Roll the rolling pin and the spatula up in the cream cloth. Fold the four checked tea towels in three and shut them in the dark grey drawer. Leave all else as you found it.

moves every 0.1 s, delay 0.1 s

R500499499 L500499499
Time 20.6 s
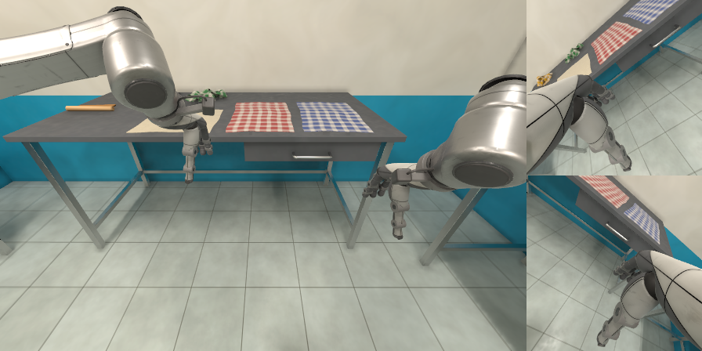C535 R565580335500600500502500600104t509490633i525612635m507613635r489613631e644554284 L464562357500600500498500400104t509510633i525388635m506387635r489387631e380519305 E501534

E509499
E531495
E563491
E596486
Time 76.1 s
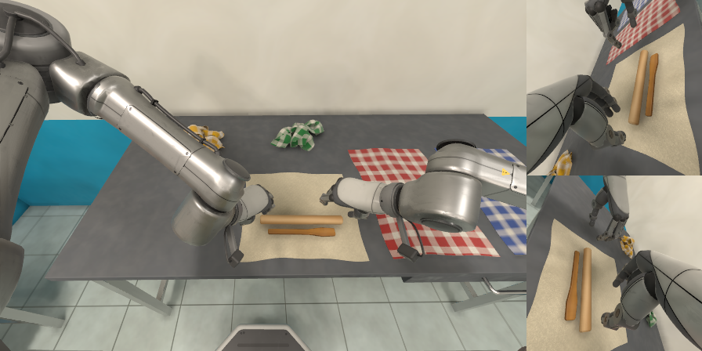C548 R547613326504593536412487545034t513516634i516584636m506547580r489544571e649564273 L494621326493595531421513441036t514475634i525423635m506423635r489423631e416525331 E500548

R477511494505490496500t500508499i501489498m500500499r500500499e487502527 L484504493506514505500e448536487
R480509495505491496500t501519497i502479496m500500496r500500497e488502524 L486504494505512504500e423577473
R482507496504492497500t500499500i500501500m500500501r500499500e490500520 L485502497504510503500e424586461
R484507496503492497500t499496501i499507502m500500502e489499520 L485502497504510503500e441574456
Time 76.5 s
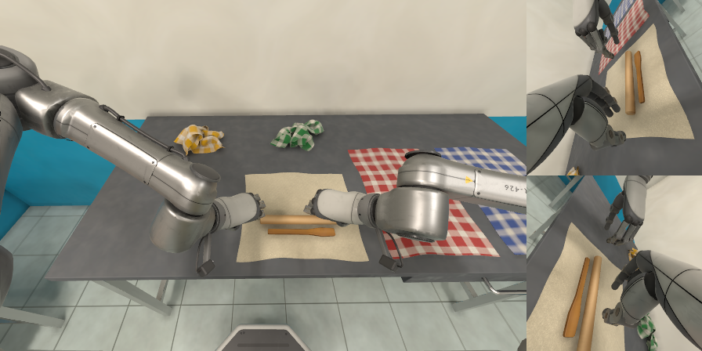C549 R537618324504590544405490531018t515525633i518572634m506547578r489544570e643566284 L487623324493591540409511459036t514475634i525423635m506423635r489423631e395540325 E500548

R484508496504491496500i499510502r500500502e487497523 L486503496506512504500e455558458
R483508496505490496500i499502500e484495527 L486503496507513505500e465538462
R483507496505490496500e484491527 L486503497507514505500e473515471
R485507496505490495500t500501500i499499500e484488525 L488503496506514504500e481496482
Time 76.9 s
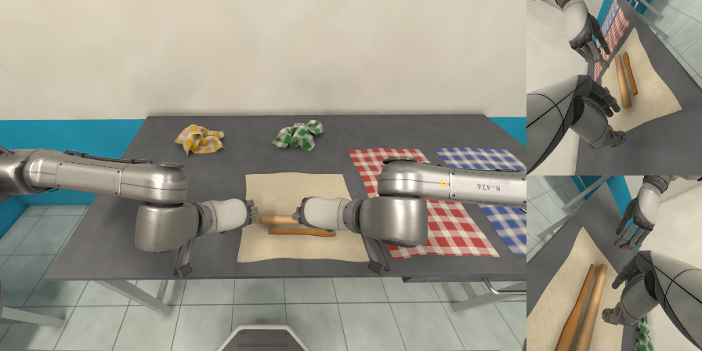C549 R530622323503587550402493517026t514521634i517579636m506547580r489543572e639565293 L482624323494587548403507476036t514475634i525423635m506423635r489423631e376565308 E500548

R488506496505489495500i500499500e486484523 L490502496506514504500
R492504497505490496500e488481519 L493501496505513504500e491479495
R496502498503494498500t500501500e493487511 L496500498503508503500e497483500
hold
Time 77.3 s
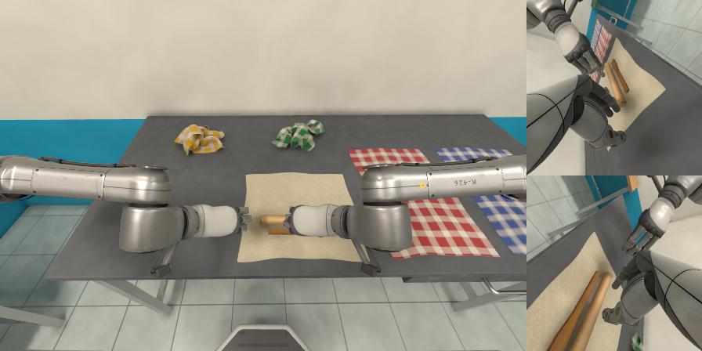C549 R525625322500582557400499502025t514522634i516579635m506547580r489544572e633559303 L478625322500582557400502497036t514475634i525423635m506423635r489423631e370560303 E500548

hold
hold
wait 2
R499499498 L501500499
hold
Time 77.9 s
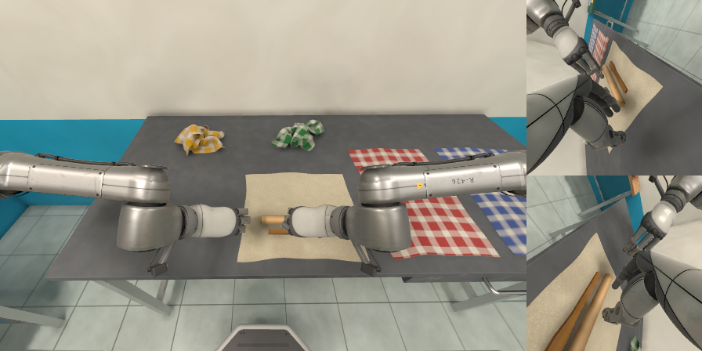C549 R525625322500582557400500500024t514523634i516579635m506547580r489544572e632557304 L477625322500582557400501499036t514475634i525423635m506423635r489423631e370558303 E500548

hold
hold
L501499498t500501500i500498501m500501499
R500499499 Lt499508501i499490502m499510494r500505498
Lt496521502i495477502m499526475r499524484
